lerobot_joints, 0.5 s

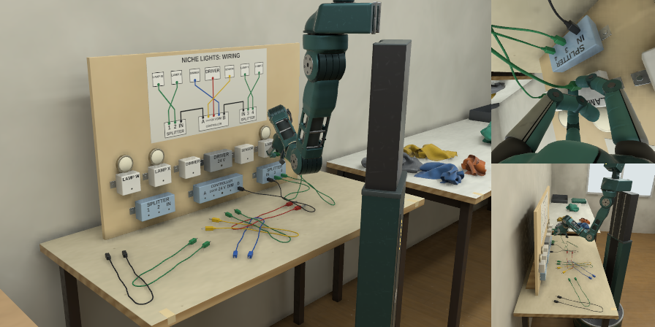R joints 50 12 110 -28 -105 -35, 346 -407 172, 44 -63 -64, 81 -3 58, 21, tips 0 29 105, 12 7 149, -11 7 149. Torso joints 763. Base. Camera -264 1595 735, 34 -90 -28, -94 -35 -1
{"j1.pos": 49.7, "j2.pos": 12.1, "j3.pos": 110.2, "j4.pos": -27.5, "j5.pos": -105.3, "j6.pos": -35.4, "grip.pos": 14, "thumb_x.pos": 0.0, "thumb_y.pos": 29.4, "thumb_z.pos": 104.8, "index_x.pos": 12.0, "index_y.pos": 6.9, "index_z.pos": 149.4, "middle_x.pos": -11.5, "middle_y.pos": 6.6, "middle_z.pos": 149.2, "t1.pos": 762.6, "forward.pos": 0.0, "left.pos": 0.0, "turn_left.pos": 0.0}

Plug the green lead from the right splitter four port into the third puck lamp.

{"j1.pos": 49.0, "j2.pos": 13.5, "j3.pos": 108.1, "j4.pos": -27.6, "j5.pos": -104.9, "j6.pos": -34.6, "grip.pos": 4, "thumb_x.pos": 0.0, "thumb_y.pos": 29.4, "thumb_z.pos": 104.7, "index_x.pos": -5.7, "index_y.pos": -3.9, "index_z.pos": 136.8, "middle_x.pos": 6.1, "middle_y.pos": -4.1, "middle_z.pos": 136.7, "t1.pos": 762.6, "forward.pos": 0.0, "left.pos": 0.0, "turn_left.pos": 0.0}
